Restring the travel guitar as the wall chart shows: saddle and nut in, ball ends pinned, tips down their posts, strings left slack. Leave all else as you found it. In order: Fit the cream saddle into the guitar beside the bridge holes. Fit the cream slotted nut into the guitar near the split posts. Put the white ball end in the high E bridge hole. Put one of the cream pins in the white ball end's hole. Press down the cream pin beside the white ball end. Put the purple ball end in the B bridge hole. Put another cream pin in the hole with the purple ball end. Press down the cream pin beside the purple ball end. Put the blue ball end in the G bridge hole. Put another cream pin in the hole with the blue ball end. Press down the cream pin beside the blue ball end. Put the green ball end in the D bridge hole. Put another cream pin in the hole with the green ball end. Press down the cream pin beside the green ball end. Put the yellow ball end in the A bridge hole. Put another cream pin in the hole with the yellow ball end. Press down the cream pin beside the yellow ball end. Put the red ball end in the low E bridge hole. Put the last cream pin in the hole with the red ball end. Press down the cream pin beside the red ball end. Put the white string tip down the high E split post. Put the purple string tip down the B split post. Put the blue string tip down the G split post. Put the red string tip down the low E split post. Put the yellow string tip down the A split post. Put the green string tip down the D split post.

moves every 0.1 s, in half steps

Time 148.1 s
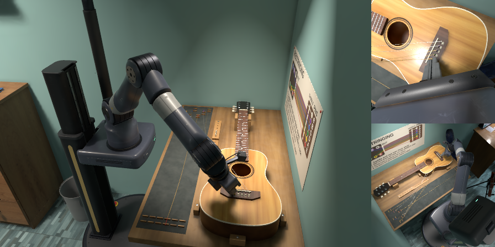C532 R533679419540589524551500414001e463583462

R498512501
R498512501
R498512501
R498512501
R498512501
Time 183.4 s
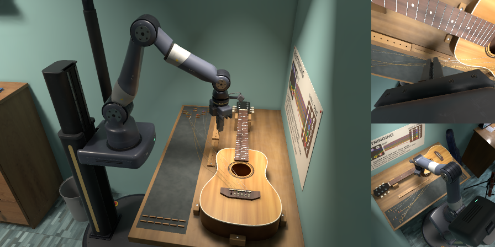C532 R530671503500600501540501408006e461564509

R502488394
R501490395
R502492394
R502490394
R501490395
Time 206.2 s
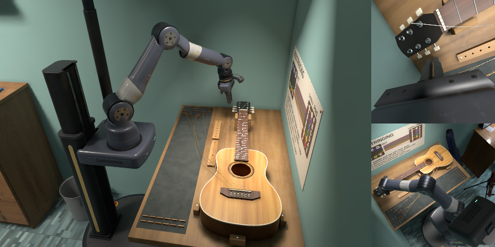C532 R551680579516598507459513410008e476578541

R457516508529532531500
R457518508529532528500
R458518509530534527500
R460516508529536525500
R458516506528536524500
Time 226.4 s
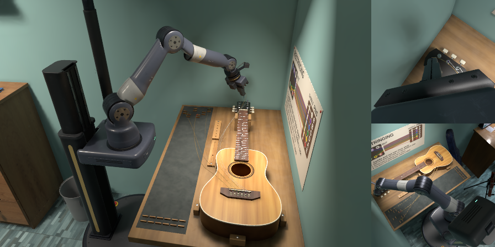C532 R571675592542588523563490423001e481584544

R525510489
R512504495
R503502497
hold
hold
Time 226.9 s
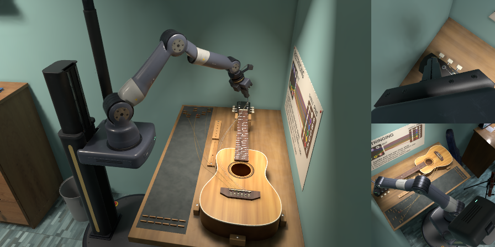C532 R577678590544587523563489423001e483586544

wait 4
R496496498
hold
hold
R499498498
hold
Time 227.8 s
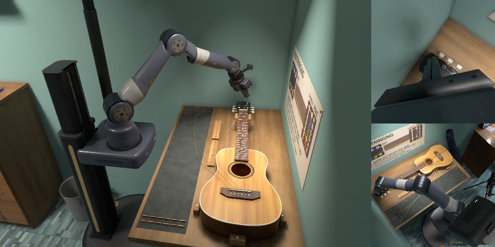C532 R576678590544587523563489423001e483586544

R499502498
R500504497
R499506496502500499500
R497508497
R497508497
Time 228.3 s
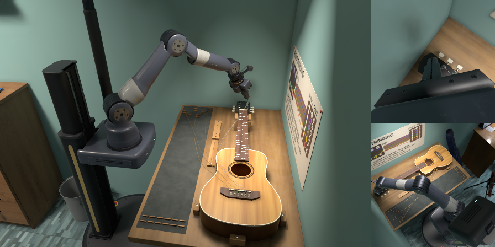C532 R576680590544587523563489423001e484587544

R497510497
R497510497
R496512495
R498514494
R498516494
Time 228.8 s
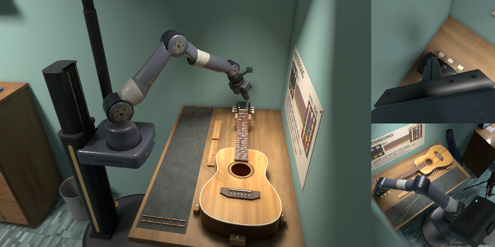C532 R577681589545586524563489423001e484587544

R496516495
R496514495
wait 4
R499498498500500500500
hold
hold
hold
R499498498500500500510
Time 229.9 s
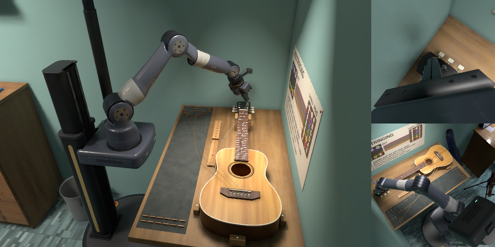C532 R576682589545586524563489423001e484587544

R499498498500500500508
hold
R499498498
R497498497
R496494495
R492486494500500503500
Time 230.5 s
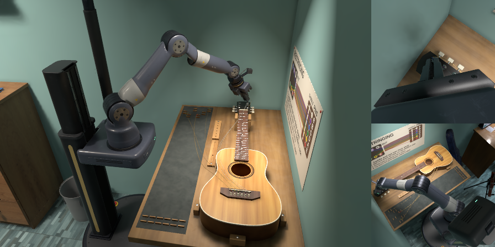C532 R576682589545586524563489423008e484587544

R486472493501502504500
R478460492504504505500
R468466493510510512500
R460484492518518521500
R454502492523524528500
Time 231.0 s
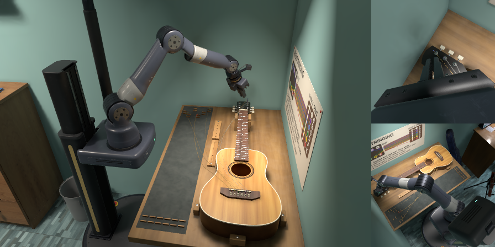C532 R571675588539588526559498419008e480582540

R450510493526530531500
R448514494527532532500
R451512494527532532500
R450512493526532533500
R451514492524534532500
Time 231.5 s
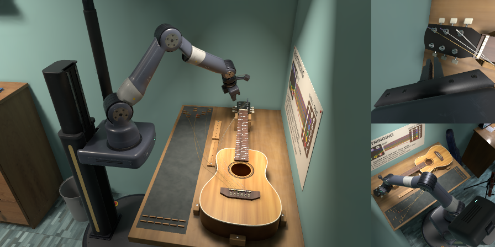C532 R558678586523589539529533410008e479579536

R452514493523534533500
R451512494523534533500
R452510493521536532500
R452512493520536530500
R452512493519536531500
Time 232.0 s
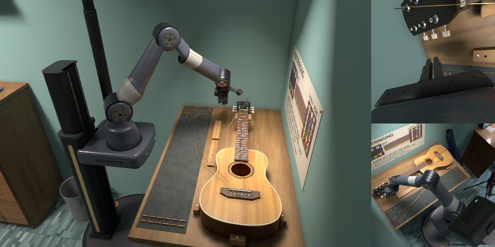C532 R545682585511584552485554417008e477577533

R454512492519538531500
R454512492519540531500
R455512493516538531500
R455512493516538531500
R455512493516540531500
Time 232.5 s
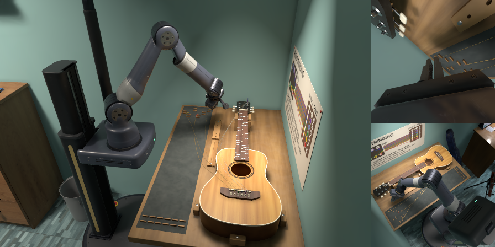C532 R531687583508577563437554443008e476575530

R455512490514540530500
R455512490514540530500
R457514492513542531500
R458514491512542529500
R455514490512542529500
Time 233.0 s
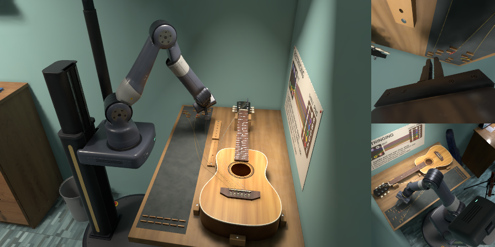C532 R520691581514571569409536481008e474573529

R455514490510542528500
R458514491510542528500
R458514491510544528500
R458514491509542526500
R461514491507538523500
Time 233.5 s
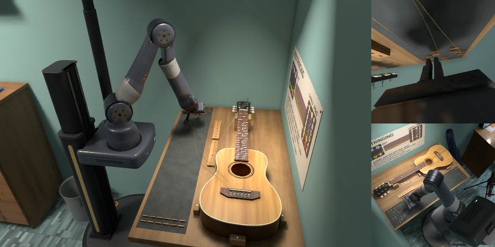C532 R508695579523569568403510523008e472572531

R472510492504530517500
R482506494502518512500
R491502495502508506500
R496500498501502502500
hold
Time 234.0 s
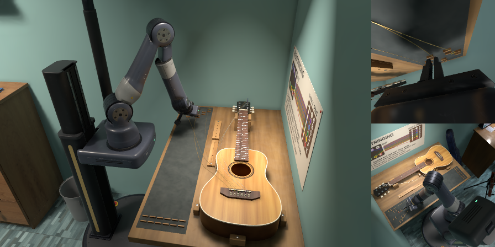C532 R504697578527570566408499539008e472572533

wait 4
R500500500
hold
hold
hold
R502500506
R507502515
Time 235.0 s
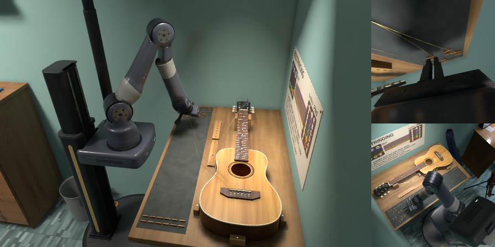C532 R504697579527570566408500538008e472573534

R512506527500502500500
R514510532
R511512532
R511510525
R506510513
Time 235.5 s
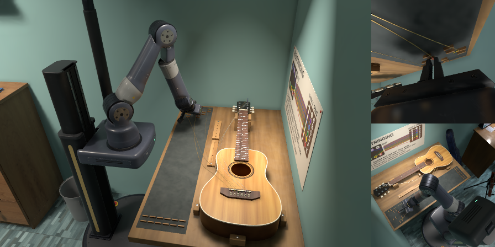C532 R508700587528570565408499539008e474576539

R501508504
R500502500
hold
R499498498500502500493
hold
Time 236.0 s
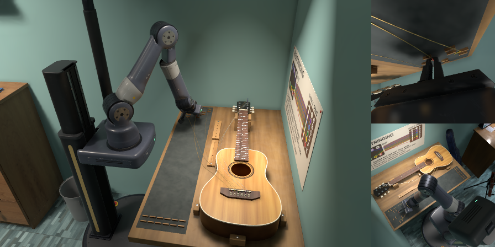C532 R508701588528570565408500540008e474577540

hold
hold
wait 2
R499494498
R500486497500498500500
R503476497499494498500
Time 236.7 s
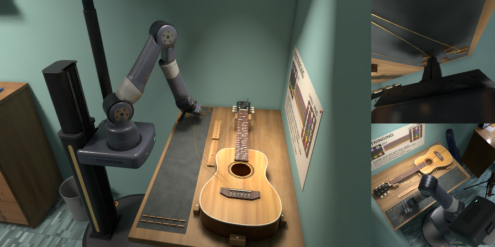C532 R508700588528571565408499540001e473576540

R509470495497488497500
R519472495496476495500
R529476491492462494500
R533480490488454492500
R537482488487452490500
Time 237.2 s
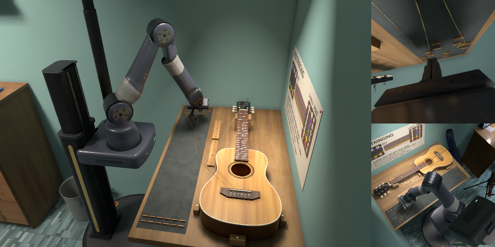C532 R514693586513574566401506513001e472573534

R537482488484450490500
R538484489481450490500
R536484490480454488500
R536482490477456485500
R535480492476456484500
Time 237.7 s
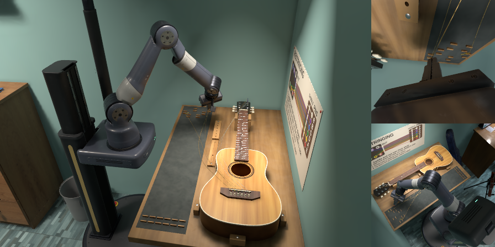C532 R525688583494584553407515467001e475575533

R535482492473456483500
R533482493472458482500
R532480494472458479500
R532480494472460476500
R532482494472464476500
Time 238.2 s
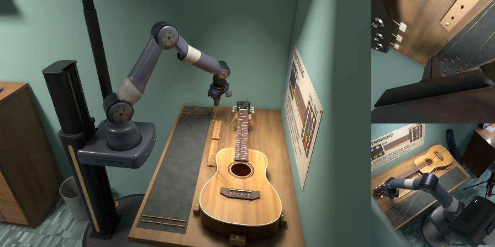C532 R534684582494595529428516432001e475577538

R530482493472464474500
R529482494471464472500
R529480494471466469500
R527480495472468466500
R526482494472470466500
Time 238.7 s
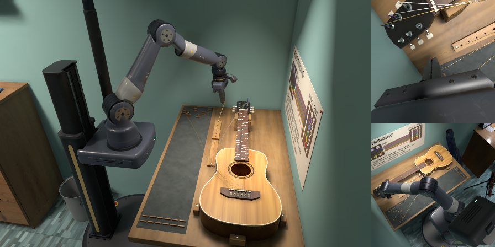C532 R544679581518598501462508408001e471575543

R525484492473472465500
R525484492475472464500
R523484493473472462500
R523486493475474461500
R525488492479474463500
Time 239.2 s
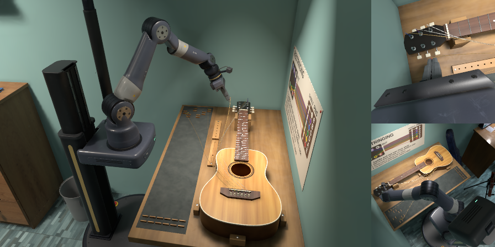C532 R551675579552584487488492401001e466574547

R531492490483478470500
R539496488486484478500
R542504488494492487500
R537510488
R526510491
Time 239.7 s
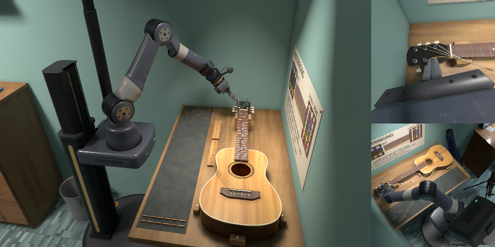C532 R561675577567573487498484401001e469576548

R513506494
R505502496
hold
hold
hold
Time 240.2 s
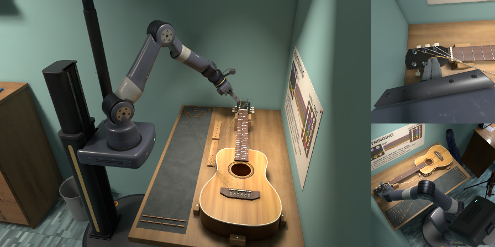C532 R563676576567573487498484401001e471577548

hold
R499500498499500498500
R499504496
R499508496500500497500
R499508496500500497500
R500508497
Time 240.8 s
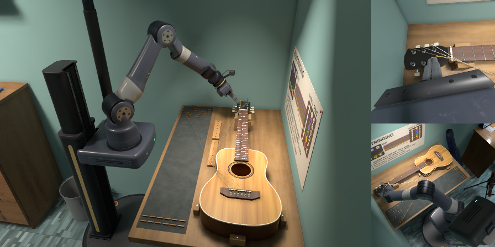C532 R563678576568572486498483401001e471578548

R499510496
R499512496
R499514496
R499514496
R498516494
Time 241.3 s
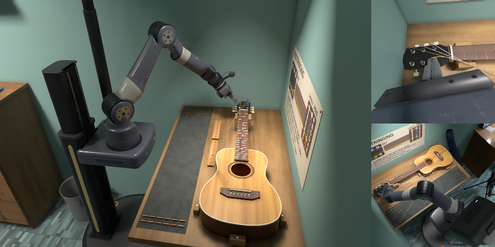C532 R563680575569571486498483401001e472579549

R498514494
R499510496
hold
hold
R500500497500500500500
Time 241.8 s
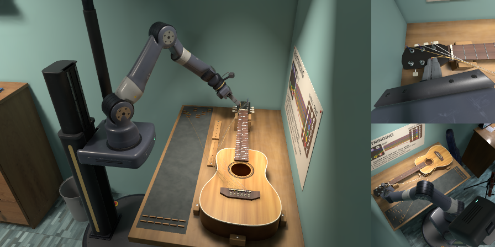C532 R563681575569571486498483401001e473579549

hold
hold
R499500498
R499498498500500500500
hold
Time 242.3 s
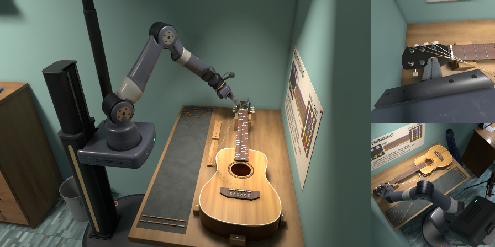C532 R563681575569571486498483401001e473579549

hold
hold
R499498498500500500510
R499498498500500500508
hold
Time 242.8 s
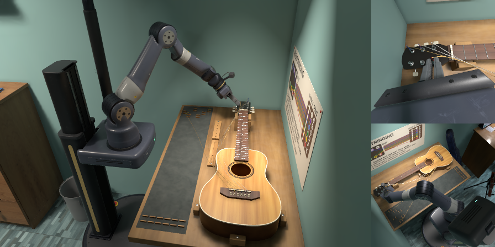C532 R563681575569571486498483401008e473579549

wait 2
R495496497
R489492499500500503500
R480480501501502504500
R474466503505504506503
R464470507510508512500
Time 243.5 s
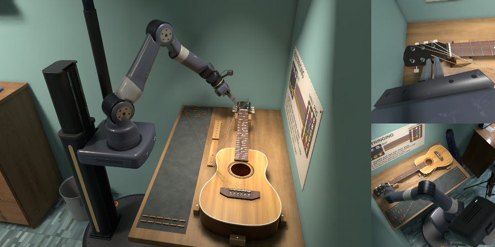C532 R560676576567573486497484401011e469576547

R454486507517516523500
R448504507522522529500
R444512508527524532500
R442516509528526534500
R442516509528528534500
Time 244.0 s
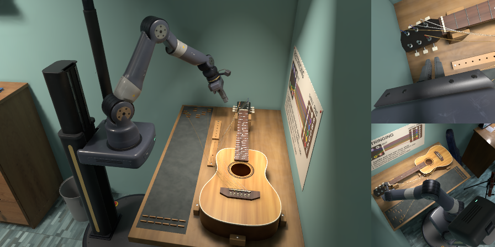C532 R547677578546588492481500402011e465572544

R444518508530530532500
R444518508530532532500
R441518508530534532500
R441518508530536530500
R443518506529536528500
